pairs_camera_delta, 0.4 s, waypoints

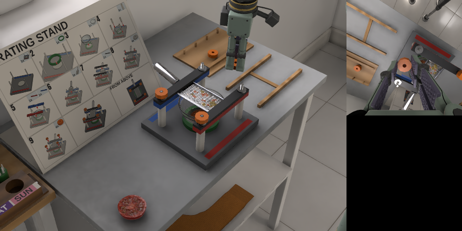R 157 -140 1182, 0 72 69, -24 67 -70, 29. Base. Camera 882, 0 -73 -68

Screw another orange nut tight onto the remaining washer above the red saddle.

position x=+12 y=+25 z=-26 rotation rx=-0.2 ry=-17.1 rz=-16.2 grip=-29 | base forward=+0 left=+0 turn_left=+0.0
